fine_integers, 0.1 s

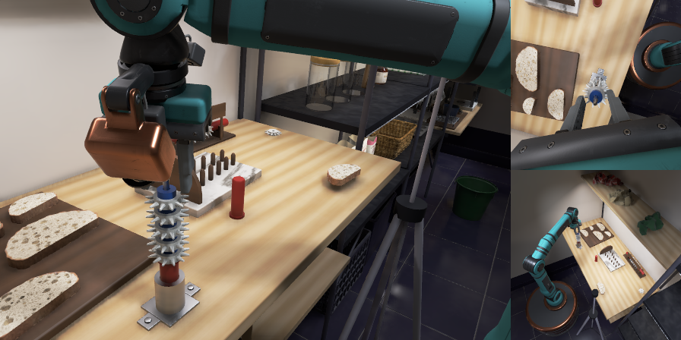R 551 191 207, 5 -17 -98, -95 -30 0, 40. Base. Camera 287 556 430, 34 -84 -42, -92 -40 6
55111,19052,20700,24466,-17865,2141,3968,0,0,0

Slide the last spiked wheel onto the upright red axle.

54891,18962,24947,24441,-17842,2199,6873,-18,16,0
